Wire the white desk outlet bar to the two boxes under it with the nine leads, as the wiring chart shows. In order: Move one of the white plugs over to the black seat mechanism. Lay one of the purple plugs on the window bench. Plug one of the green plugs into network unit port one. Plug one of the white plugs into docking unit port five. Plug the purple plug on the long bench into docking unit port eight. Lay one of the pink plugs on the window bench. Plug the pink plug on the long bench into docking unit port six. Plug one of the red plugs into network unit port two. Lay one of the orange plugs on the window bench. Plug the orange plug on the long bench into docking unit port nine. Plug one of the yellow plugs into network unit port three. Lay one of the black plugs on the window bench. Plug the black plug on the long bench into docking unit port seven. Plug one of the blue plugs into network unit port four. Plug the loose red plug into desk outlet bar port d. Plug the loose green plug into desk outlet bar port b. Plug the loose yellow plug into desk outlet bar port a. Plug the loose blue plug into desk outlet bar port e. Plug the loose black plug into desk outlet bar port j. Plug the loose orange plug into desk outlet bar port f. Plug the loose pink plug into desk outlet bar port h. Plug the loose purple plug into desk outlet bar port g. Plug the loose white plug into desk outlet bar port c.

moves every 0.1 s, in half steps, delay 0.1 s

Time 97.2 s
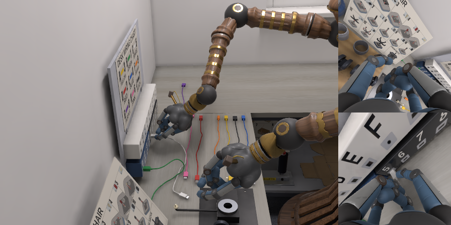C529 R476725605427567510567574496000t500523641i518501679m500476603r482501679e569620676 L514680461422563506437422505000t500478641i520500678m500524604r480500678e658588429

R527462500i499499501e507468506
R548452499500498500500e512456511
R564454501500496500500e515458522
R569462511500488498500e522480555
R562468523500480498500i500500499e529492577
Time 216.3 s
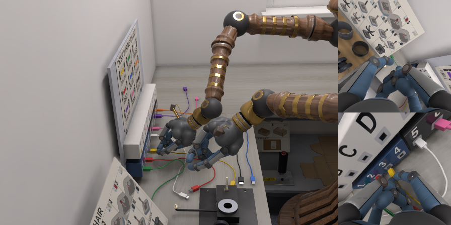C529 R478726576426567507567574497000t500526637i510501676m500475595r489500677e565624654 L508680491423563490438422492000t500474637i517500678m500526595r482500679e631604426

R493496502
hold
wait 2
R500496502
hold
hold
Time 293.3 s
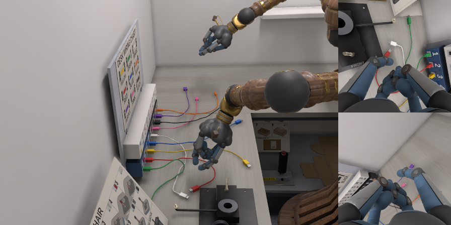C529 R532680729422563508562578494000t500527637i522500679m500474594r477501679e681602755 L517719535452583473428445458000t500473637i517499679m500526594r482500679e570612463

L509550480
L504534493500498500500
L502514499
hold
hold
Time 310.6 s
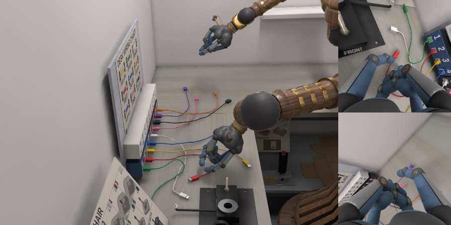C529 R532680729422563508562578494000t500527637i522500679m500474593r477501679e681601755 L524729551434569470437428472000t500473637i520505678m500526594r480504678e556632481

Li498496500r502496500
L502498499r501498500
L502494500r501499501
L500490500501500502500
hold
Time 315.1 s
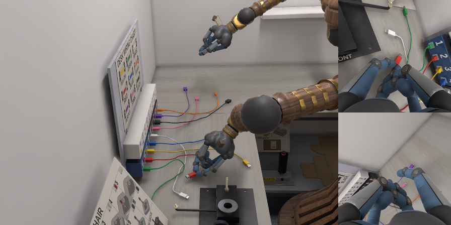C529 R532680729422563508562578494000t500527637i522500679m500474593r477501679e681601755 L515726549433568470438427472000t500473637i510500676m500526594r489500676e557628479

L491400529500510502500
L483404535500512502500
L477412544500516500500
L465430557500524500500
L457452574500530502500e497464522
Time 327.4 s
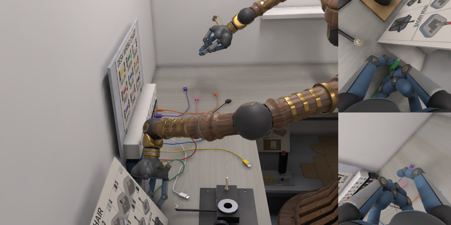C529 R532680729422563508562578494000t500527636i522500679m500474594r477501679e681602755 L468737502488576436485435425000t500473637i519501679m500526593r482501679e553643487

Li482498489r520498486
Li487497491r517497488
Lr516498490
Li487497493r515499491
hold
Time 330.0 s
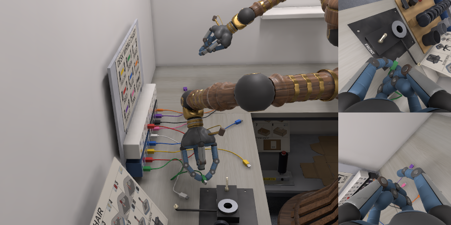C529 R532680729422563508562578494000t500527636i522500679m500474594r477501679e681601755 L523723529511576436514435425000t500474637i515496677m500526594r487500676e553619490

L588510536500486498500e493512511
L588510536502486499500e494518509
L588512536502486499500e493520511
L585514533500486498500e492520515
L571520528500488498500
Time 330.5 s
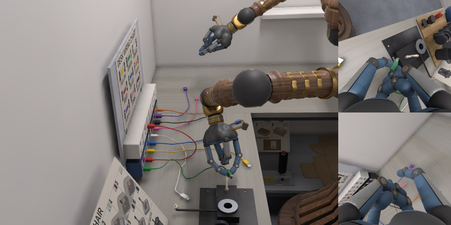C529 R532680729422563508562578494000t500527637i522500679m500474593r477501679e681601755 L549727539519577439524436427000t500473637i515496677m500526594r487500676e552621493

L554528521500492498500
L532534512500494498500
L513536505
L504528501
L502516499
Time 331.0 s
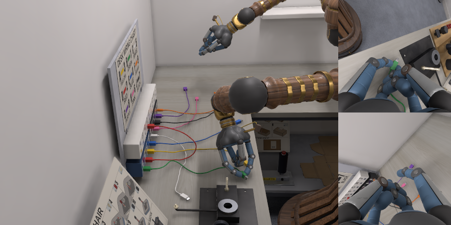C529 R532680729422563508562578494000t500527636i522500679m500474594r477501679e681601755 L557735543522576439527435429000t500473637i515496677m500526594r487500676e550629495

L503506497
hold
hold
hold
Li509500500r489500500
Li511500500
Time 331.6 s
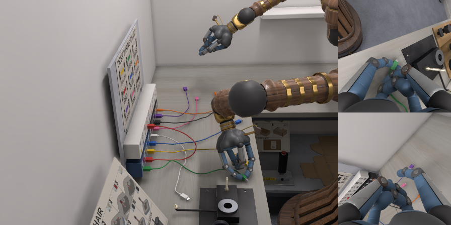C529 R532680729422563508562578494000t500527637i522500679m500474593r477501679e681601755 L557736543522576440527435428000t500473637i516496677m500526594r487500676e550630495

Li511500500r489500500
Li505501501r492500501
Li498502501r499500502
Li495503502r503500503
Li495503501r505500502
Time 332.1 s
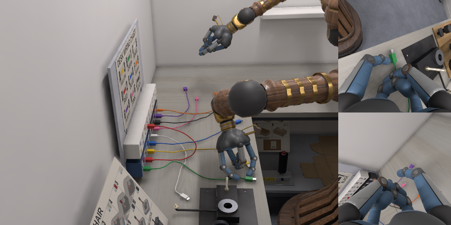C529 R532680729422563508562578494000t500527637i522500679m500474593r477501679e681601755 L557736543522576440527435428000t500473637i524497678m500526593r476500677e550630495

Lr504500501
Li498501500
hold
hold
hold
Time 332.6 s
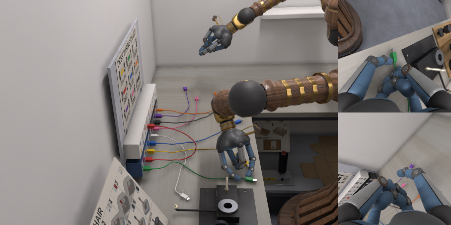C529 R532680729422563508562578494000t500527637i522500679m500474593r477501679e681601755 L557736543522576440527435428000t500473637i520500679m500526594r480500678e550630495

hold
L506494499
L510490500
L511490498
hold
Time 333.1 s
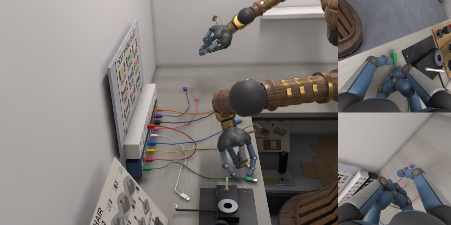C529 R532680729422563508562578494000t500527637i522500679m500474593r477501679e681601755 L559734543522576440527436428000t500473636i520500679m500526594r480500678e551629495

L500498492e500492498
L497498487
L496498485
L496500485
L497500487
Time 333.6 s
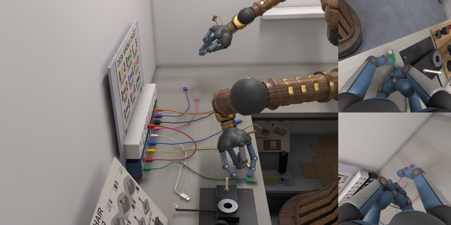C529 R532680729422563508562578494000t500527636i522500679m500474594r477501679e681601755 L557734540523576440527435428000t500473637i520500679m500526593r480500678e551627493

L498498491
L500488498500498500500i499500500
L503476505500492500500
L500476508496482499500
L498484508495472497500
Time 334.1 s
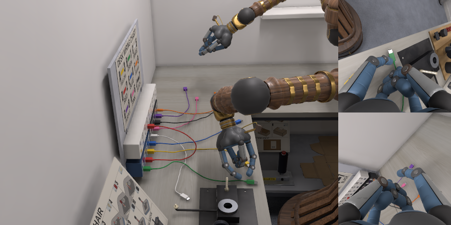C529 R532680729422563508562578494000t500527637i522500679m500474593r477501679e681601755 L557730541529575441533434432000t500473636i519500679m500526594r480500678e552626492

L496488507495466497500e499506504
L497488505495464497500
L497488503495472497500
L500492502497482497500
hold
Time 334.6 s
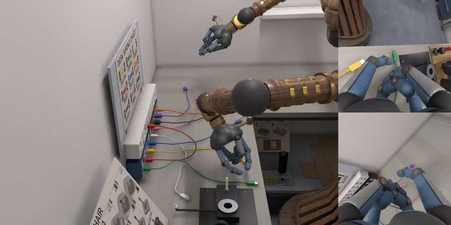C529 R532680729422563508562578494000t500527637i522500679m500474594r477501679e681601754 L557728543544572447546431445000t500473637i519500679m500526593r480500678e552627492

hold
L500500498
hold
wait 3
L503498495501496502500
L504498491505490505500
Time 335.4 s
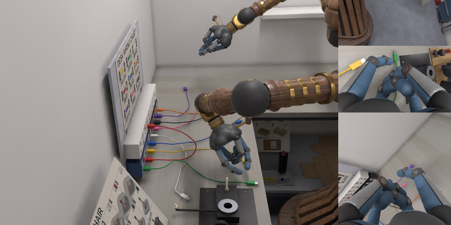C529 R532680729422563508562578494000t500527636i522500679m500474594r477501679e681601754 L557728543545572448547431445000t500473637i519500679m500526593r480500678e552628491

L507498487508482508500
L510500484510474511500
L511498482512470511500e530488437
L511498480513470514500
L513498481513470515500
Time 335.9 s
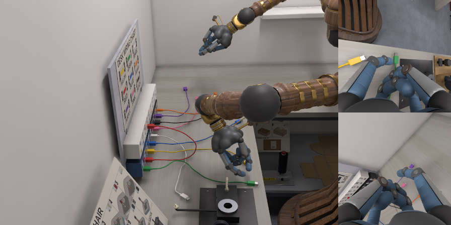C529 R532679729422563508562578494000t500527637i522500679m500474593r477501679e681601755 L559728540548580463564440452000t500473636i519500679m500526594r480500678e559624476

L513500481510468517500
L513498481508468516500
L513498481508468516500
L513500482508470516500e547484443
L513500482507474514500
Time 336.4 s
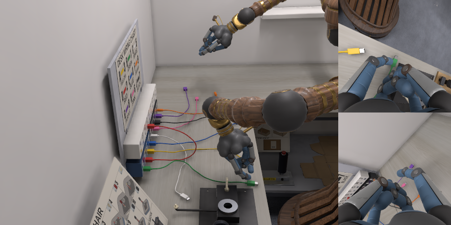C529 R532680729422563508562578494000t500527636i522500679m500474594r477501679e681601755 L562728535542589484584455469000t500473637i519500679m500526593r480500678e572621458

L512498486503480511500
L506498493502486507500
L503500497
hold
hold
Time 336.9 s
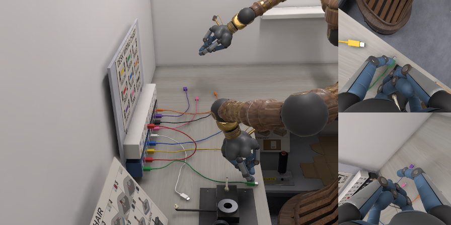C529 R532680729422563508562578494000t500527637i522500679m500474593r477501679e681601755 L563728534537593492590462480000t500473636i519500679m500526594r480500678e577620453

hold
hold
L502522499
L502544499
L500542500
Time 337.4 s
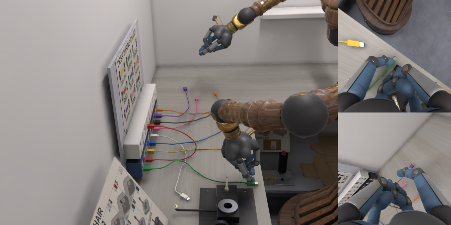C529 R532680729422563508562578494000t500527637i522500679m500474594r477501679e681601755 L564732534537592492590462480000t500473637i519500679m500526593r480500678e576623453

L500526498500500502500
L502510499
Li501500501r500499501
Li503499501
Li504498502r500498502
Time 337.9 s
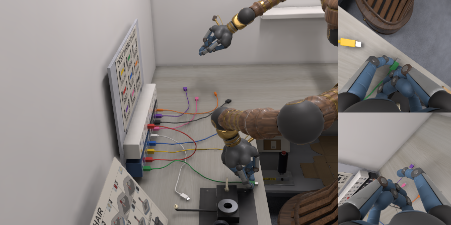C529 R532680729422563508562578494000t500527637i522500679m500474593r477501679e681601755 L563736534537593491590462480000t500473637i518501678m500526594r481501678e575625454

Li489499499r511499499
Li480499488r522499486
Li481499488r520499486
Li484498489r517498487
Lr516500490
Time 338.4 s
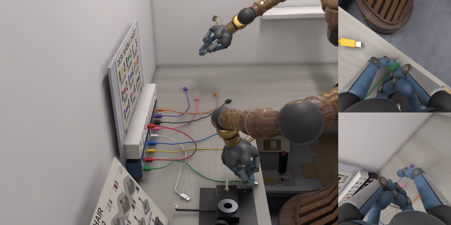C529 R532680729422563508562578494000t500527637i522500679m500474593r477501679e681601755 L563737534537593491590462480000t500473637i516501677m500526593r486499676e575626454

Li484498491r515500491
Lr515501491
hold
hold
hold
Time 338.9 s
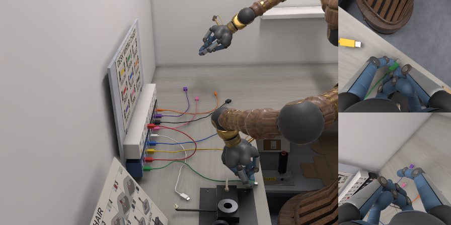C529 R532680729422563508562578494000t500527637i522500679m500474593r477501679e681601755 L563737534537593492590462480000t500473637i516501677m500526594r486499676e575625453

hold
L500488500500502500500e497488503
L497474503500506500500e497480505
L493462513500514500500e487476518
L486458523500524500500e476480529
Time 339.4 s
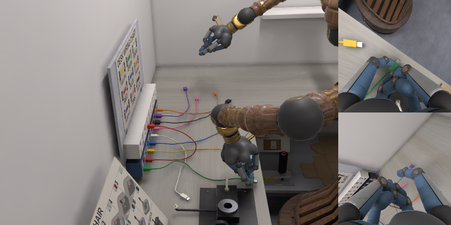C529 R532680729422563508562578494000t500527637i522500679m500474593r477501679e681601755 L562732535536593490589463475000t500473637i516500678m500526594r486499676e574622455

L480464532500532500500e464484545
L477476534500536500500e461492550
L480490532500536500500e464498547
L483500529500532500500
L483504527500530500500
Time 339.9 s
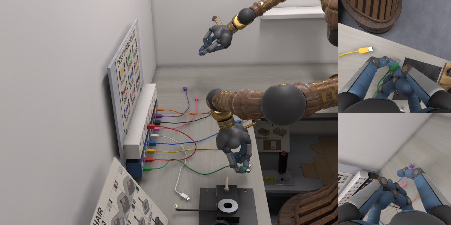C529 R532680729422563508562578494000t500527636i522500679m500474594r477501679e681601755 L556727543531593479577462448000t500474637i516500678m500526594r486499676e565619467

L484506525500530500500
L484508523500528502500
L484512523500526502500
L489518520500520500500e480508532
L493524513502516500500
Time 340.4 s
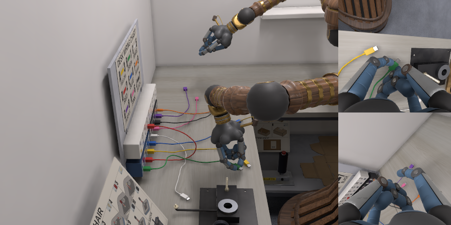C529 R532680729422563508562578494000t500527637i522500679m500474593r477501679e681601755 L551731550525593471561462430000t500473637i516500678m500526594r486499676e559622477

L497526505
L500524500
L500518498500500502500
L502510499
L502504499500502500500
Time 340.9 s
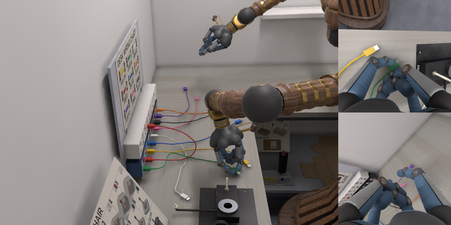C529 R532680729422563508562578494000t500527637i522500679m500474594r477501679e681601755 L551735551524593471559463429000t500473637i516500678m500526594r486499676e557626479

hold
hold
Li506500499r494500499
Li511500500r489500500
Li511500500r489500500
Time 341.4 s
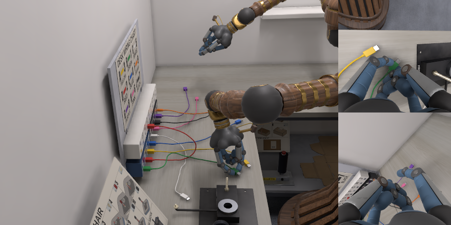C529 R532680729422563508562578494000t500527637i522500679m500474593r477501679e681601755 L551736551524593471559462428000t500473637i522500677m500526594r480499675e557626479

Li507500501r491500501
Li498500501r500501502
Li495500501r504501502
Li494500501r506501502
Lr504500501
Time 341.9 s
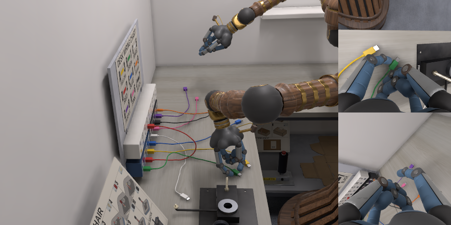C529 R532680729422563508562578494000t500527637i522500679m500474593r477501679e681601755 L551736551524593471559462428000t500473637i521500679m500526593r479500679e557626479

hold
Lr501500500
hold
hold
L500482500498498500500
L497468503495498497500
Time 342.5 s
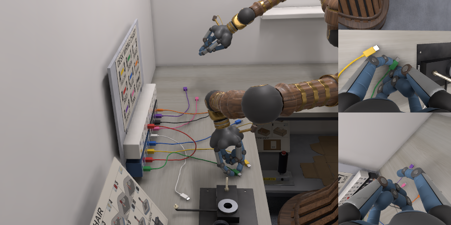C529 R532680729422563508562578494000t500527637i522500679m500474593r477501679e681601755 L551735551524593471559462428000t500473637i520500679m500526594r480500679e557625480

L489472512488498489500
L483482520481498483500
L477490527476498480500e461514591
L474492529475498477500e463518600
L476494529475496477500
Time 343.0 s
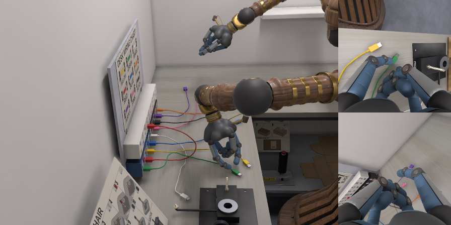C529 R532680729422563508562578494000t500527637i522500679m500474593r477501679e681601755 L547729555536583458554444437000t500473637i520500679m500526593r480500679e550627498

L479496526476498480500
L486498517481498485500
L491498510488500491500
hold
hold
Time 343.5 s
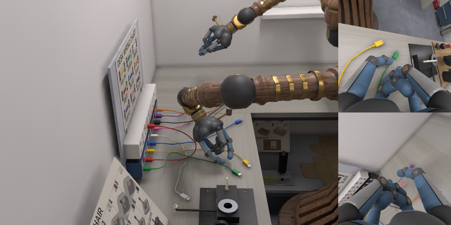C529 R532680729422563508562578494000t500527636i522500679m500474594r477501679e681601755 L543728561549568446545427449000t500473637i520500679m500526594r480500679e546633513

L502498499500500502500
hold
hold
hold
hold
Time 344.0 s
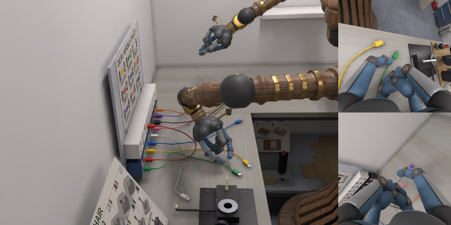C529 R532680729422563508562578494000t500527637i522500679m500474593r477501679e681601755 L543728561549568445546427449000t500473636i520500679m500526594r480500679e546633513

Li497500500r503500500
hold
Lr502500500
Li499500500
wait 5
L506508491
L512518484
